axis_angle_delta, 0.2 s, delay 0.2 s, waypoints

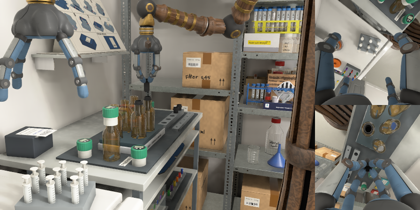R 571 -146 239, 0 -1 -100, 98 -19 0, 19, tips 0 -18 178, 19 0 179, 0 21 178, -20 0 179. L 476 452 291, 0 0 -100, -1 -100 0, 195, tips 0 110 179, 110 0 179, 0 -110 179, -110 0 179. Base. Camera -71 910 398, 48 -85 -22, -87 -49 1

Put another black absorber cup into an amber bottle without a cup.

right position: 0.8 10.8 1.0; rotation: 0.75 -0.61 0.26 0.3; gripper: 0.5; thumb: 0.0 1.0 -0.6; index: -1.5 -0.1 -0.8; middle: 0.0 -1.5 -0.8; ring: 1.5 0.0 -0.8
left position: 0.0 0.0 0.0; rotation: -0.02 -0.21 0.98 0.6
base: 0.0 0.0 0.0
